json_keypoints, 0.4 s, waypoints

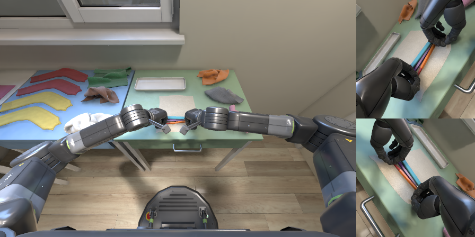R 443 -60 772, 0 0 -100, 91 42 0, 0, tips 16 48 118, 21 58 123, 4 61 123, -12 63 121, -27 64 109. L 448 80 772, 0 0 -100, -91 42 0, 0, tips 17 -48 118, 21 -57 122, 4 -60 123, -13 -62 121, -28 -64 109. Base. Head 0 48. Camera 129 0 1290, 58 0 -82, 0 -100 0
{"right": {"points": [443.3, -60.1, 892.3, 434.3, -63.8, 772.2, 452.4, -55.4, 772.3], "thumb": [16.5, 47.5, 118.1], "index": [20.5, 57.6, 122.6], "middle": [4.1, 60.7, 123.0], "ring": [-12.0, 62.7, 121.3], "little": [-27.5, 64.4, 109.4]}, "left": {"points": [447.5, 80.0, 892.1, 438.8, 84.4, 772.1, 457.0, 76.0, 772.1], "thumb": [16.7, -47.9, 117.8], "index": [20.8, -56.6, 122.4], "middle": [4.2, -59.8, 122.8], "ring": [-12.6, -61.6, 121.4], "little": [-27.8, -63.8, 109.1]}, "base": [0.0, 0.0, 0.000], "head": [0.001, 0.837]}

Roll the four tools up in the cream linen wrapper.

{"right": {"points": [446.8, -58.3, 890.3, 437.7, -62.0, 770.3, 455.8, -53.5, 770.3], "thumb": [18.0, 61.6, 111.8], "index": [20.5, 45.5, 118.8], "middle": [4.0, 53.4, 121.1], "ring": [-12.8, 56.7, 121.3], "little": [-27.6, 58.8, 109.4]}, "left": {"points": [450.9, 78.2, 891.4, 437.0, 84.7, 771.5, 464.0, 72.1, 771.4], "thumb": [15.5, -35.1, 124.6], "index": [21.3, -59.0, 125.8], "middle": [4.1, -58.9, 125.6], "ring": [-12.6, -60.2, 121.4], "little": [-27.8, -60.8, 109.1]}, "base": [0.4, -0.6, 0.000], "head": [0.003, 0.837]}
